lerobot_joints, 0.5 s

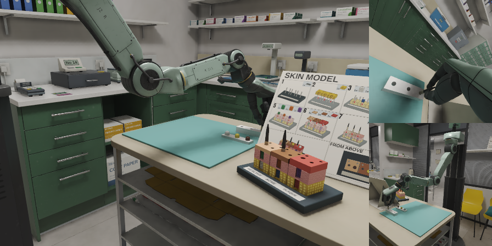R joints 14 27 76 -15 -63 3, 742 -212 76, 0 -22 -97, 94 -33 7, 0, tips 19 44 149, 22 68 150, 8 53 89, -13 48 80. Torso joints 746. Base. Camera -218 -681 347, 71 65 -27, 67 -74 1
{"j1.pos": 14.3, "j2.pos": 26.8, "j3.pos": 76.2, "j4.pos": -14.8, "j5.pos": -62.9, "j6.pos": 3.5, "grip.pos": 0, "thumb_x.pos": 19.4, "thumb_y.pos": 43.7, "thumb_z.pos": 148.8, "index_x.pos": 21.9, "index_y.pos": 68.5, "index_z.pos": 150.5, "middle_x.pos": 8.3, "middle_y.pos": 52.8, "middle_z.pos": 89.5, "ring_x.pos": -13.3, "ring_y.pos": 48.1, "ring_z.pos": 79.6, "t1.pos": 745.8, "forward.pos": 0.0, "left.pos": 0.0, "turn_left.pos": 0.0}

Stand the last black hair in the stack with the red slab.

{"j1.pos": 14.3, "j2.pos": 27.3, "j3.pos": 79.3, "j4.pos": -14.4, "j5.pos": -66.3, "j6.pos": 2.5, "grip.pos": 0, "thumb_x.pos": 20.3, "thumb_y.pos": 50.7, "thumb_z.pos": 146.1, "index_x.pos": 22.5, "index_y.pos": 61.0, "index_z.pos": 147.9, "middle_x.pos": 8.3, "middle_y.pos": 51.8, "middle_z.pos": 85.5, "ring_x.pos": -13.3, "ring_y.pos": 48.1, "ring_z.pos": 75.6, "t1.pos": 745.8, "forward.pos": 0.0, "left.pos": 0.1, "turn_left.pos": 0.0}
